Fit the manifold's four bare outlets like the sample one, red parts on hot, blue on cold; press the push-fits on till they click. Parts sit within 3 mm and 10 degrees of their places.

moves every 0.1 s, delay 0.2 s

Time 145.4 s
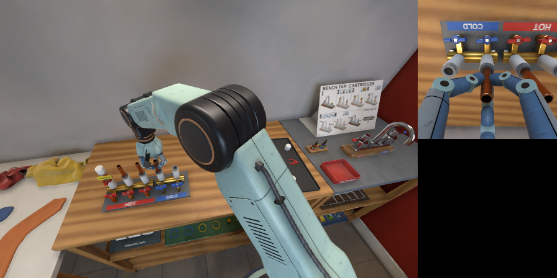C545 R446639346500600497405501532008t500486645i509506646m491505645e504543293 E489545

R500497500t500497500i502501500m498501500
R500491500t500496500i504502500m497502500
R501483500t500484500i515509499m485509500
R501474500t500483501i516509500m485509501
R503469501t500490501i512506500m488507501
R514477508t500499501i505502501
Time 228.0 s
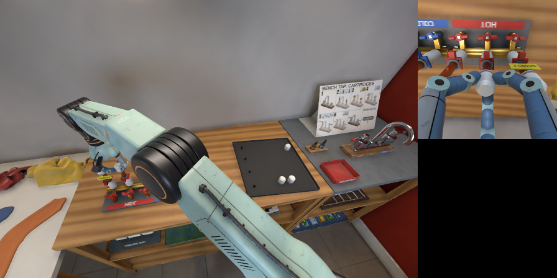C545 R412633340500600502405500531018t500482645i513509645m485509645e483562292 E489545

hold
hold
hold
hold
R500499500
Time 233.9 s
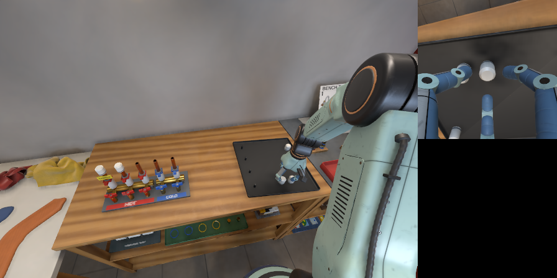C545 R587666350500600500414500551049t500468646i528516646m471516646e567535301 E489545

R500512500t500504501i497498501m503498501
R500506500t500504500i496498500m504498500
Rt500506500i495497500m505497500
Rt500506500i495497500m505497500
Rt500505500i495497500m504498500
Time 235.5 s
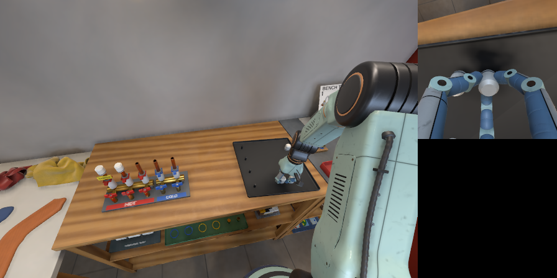C545 R586670350500600500414500551019t500484645i515511646m483508645e567536302 E489545

R461465498499498500500
R455469498499498500500
R453473498
R450475498500498501500
R449477498500498501500
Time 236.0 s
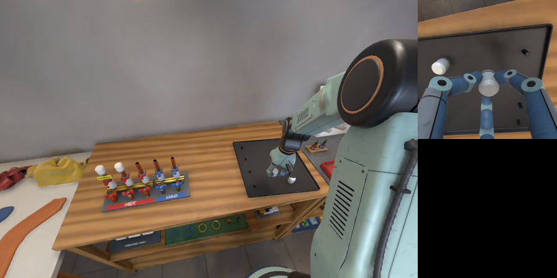C545 R568653350501600500413501549019t500484645i515511646m483508645e555526290 E489545

R448478498499498501500i461474461m541481465
R449480498499498501500
R448481499500498501500
R448483498500498501500
R446483498499497501500
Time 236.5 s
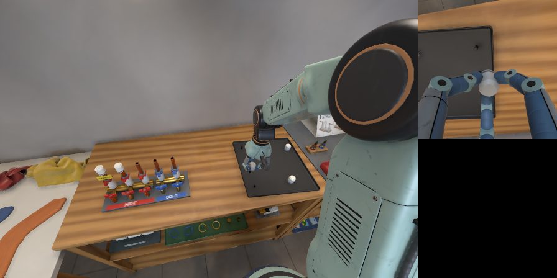C545 R540641348501600500411501546019t500484645i515510646m484508645e545521282 E489545

R447484498
R447485498500498501500
R446486498500498501500
R446486498500498501500
R445487499500498501500
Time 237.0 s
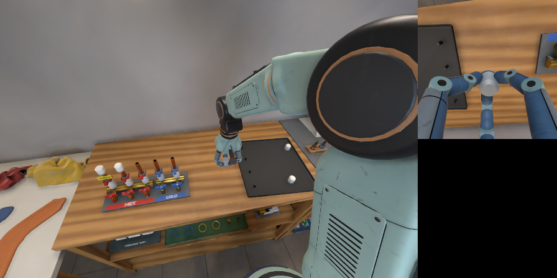C545 R511632347501600500409501542019t500484645i515510646m484509645e537521280 E489545

R445488498499498500500
R446489498499498500500t500531478i461474460m541482464
R445489498500498501500
R446490498500498501500
R444491498500498501500
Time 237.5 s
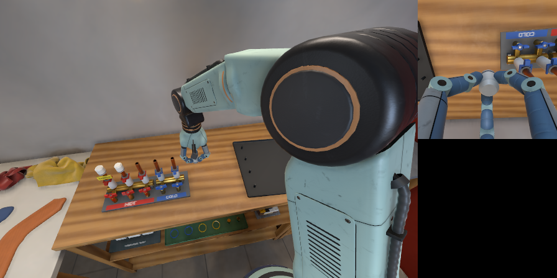C545 R481624345501600500408501539019t500484645i516510646m484509645e525525283 E489545

R444493498500498501500
R444494498500498501500
R444496498500498501500
R445499498500498501500t500531479m540481466
R451504498500498501500
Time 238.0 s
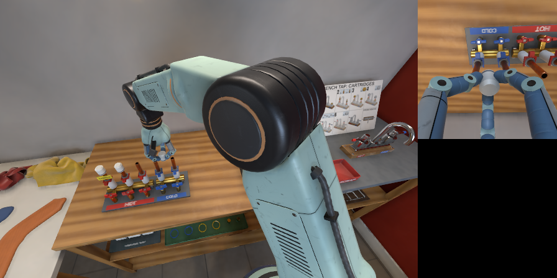C545 R451620344501600500406501535019t500484645i517509646m485510645e509535287 E489545

R460508498
R475510499500499501500i457477460m537479467
R488510500i455484460m532472468
R497506500t500519486i468507484m521462470
Rt500507497i475518494m514461475
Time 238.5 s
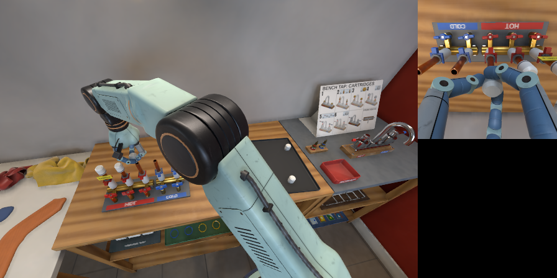C545 R430623343501600499406501533011t500501636i506482632m503520639e497547291 E489545

R500500500t501503500i479524499m509461480
Rt501504498i475526495m510459477
Rt500507497i475503486m514477484
Rt500512494i470500479m518475479
Rt500492511i499517508m487493508
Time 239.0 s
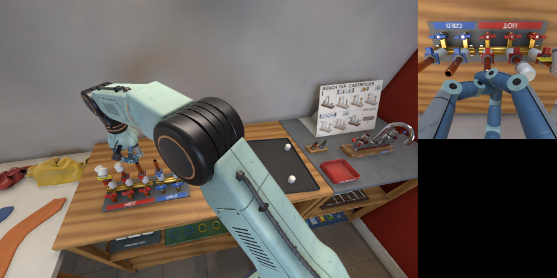C545 R429624343500600499406500533005t500504636i506486638m505512638e497547291 E489545

Ri498516507m486491508
Ri497515506m488489507
Rm495488503
Rt500496503i492508499m495491500
Rt500495502i492508499m495492499
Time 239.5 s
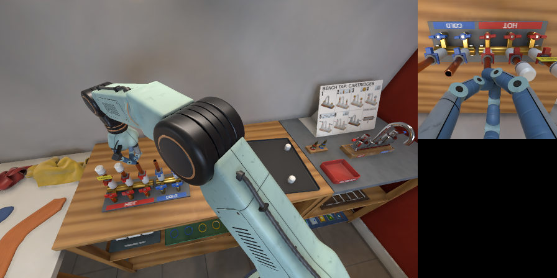C545 R429624343500600499406500533001t500501644i511494647m498512646e497547291 E489545

Rt500495502m495493499
Ri492507499
Rt500498501i488505497m503492497
hold
hold
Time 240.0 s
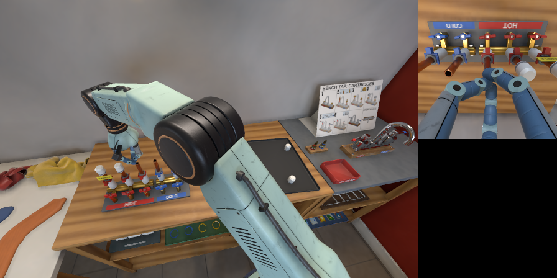C545 R429624343500600499406500533001t500500644i511494647m493510647e497547291 E489545

Ri488505497m503493497
hold
hold
Rt500497501
hold
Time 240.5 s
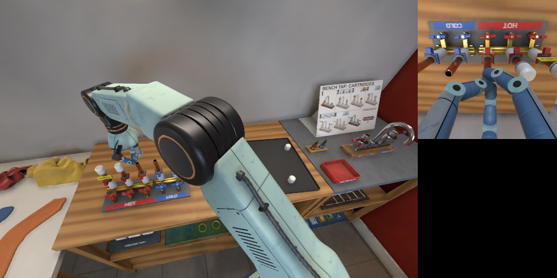C545 R429624343500600499406500533000t500500644i511494647m494510647e497547291 E489545

Rm502494498
Rt500497501
hold
hold
Rt500497501m502495498
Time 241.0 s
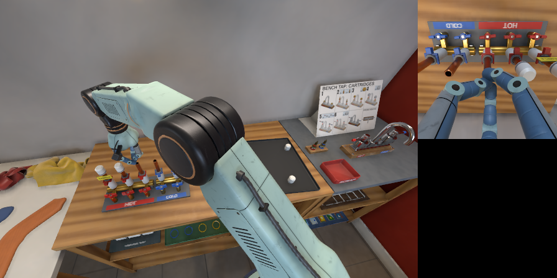C545 R429624343500600499406500533000t500499644i511494647m494510647e497547291 E489545

hold
hold
Rt500497501
hold
hold
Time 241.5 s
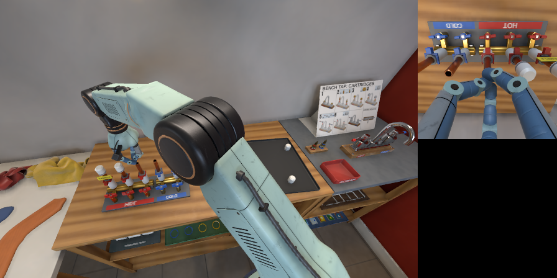C545 R429624343500600499406500533001t500499643i511493647m494509647e497547291 E489545

hold
R508500501t500497501i491502497m502497498
R518500501t500489503i497505499m496501500
R532499501t500474504i510513501m484508501
R544499502t500469503i520520501m475513501
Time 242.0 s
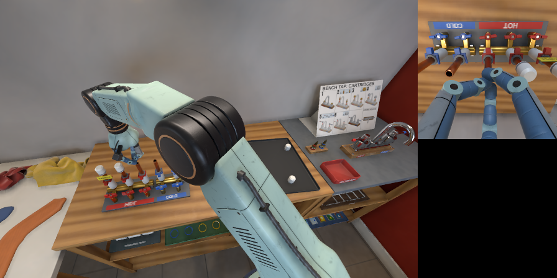C545 R431624343500600500405500533001t500499643i511493647m494509647e498546290 E489545

R552500502t500470502i521519500m476510501
R554500502i513516500m485505500
R554500502
R554501503t500498500
R554502503m500499499
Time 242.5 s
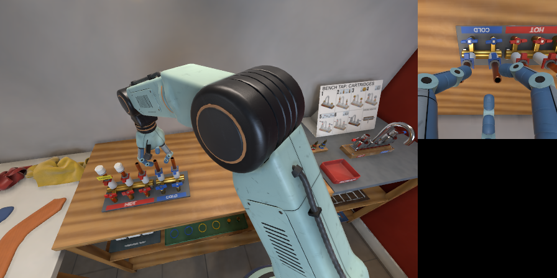C545 R457624344499600500405499533056t500463646i531515647m469520648e516531286 E489545

R554502502t500501500
R553502502
R554503502
R555503503t500501500
R553503503
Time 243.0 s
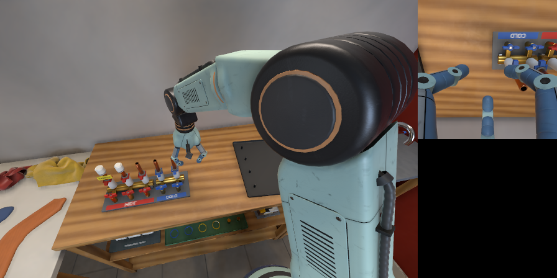C545 R487626346499600500405500533057t500462646i531518647m469519647e531523281 E489545

R554504503t500501500m500499500
R553505503
R553506502
R554506502
R553506502
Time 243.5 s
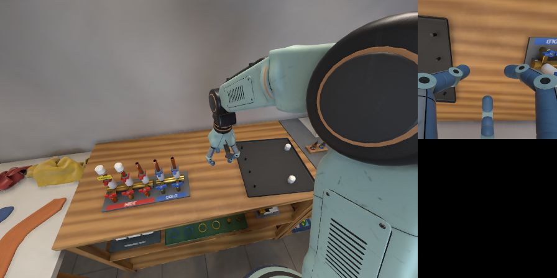C545 R516628347500600500405500533056t500463646i531518647m468518647e541520277 E489545

R553508503
R553509503
R552509503
R552510503
R552512503501500500500
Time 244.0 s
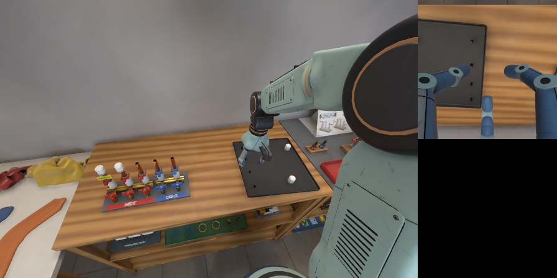C545 R546632349500600500405500533056t500463646i531518647m468518647e549520279 E489545

R553514503
R553516503
R550518503
R549522503
R547527502
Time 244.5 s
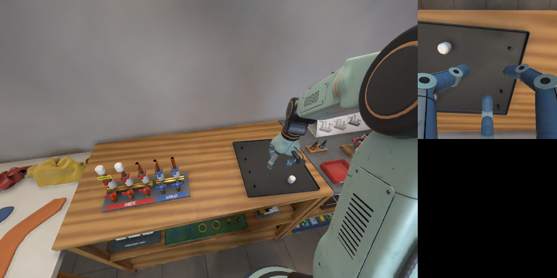C545 R574640350499600500405499532056t500463646i531518647m468518647e559523286 E489545

R543531503
R532533502
R521532502
R511525501
R504516500
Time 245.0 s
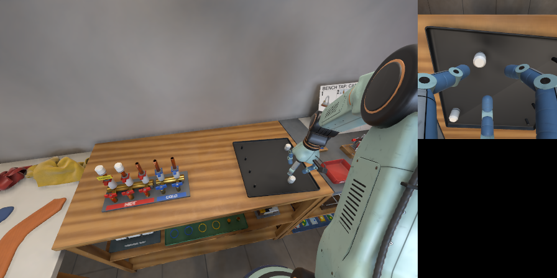C545 R596655351499600500405499532056t500463646i531518647m468518647e570533297 E489545

R500508500
hold
hold
hold
R500506500t500504500i495496499m504498500
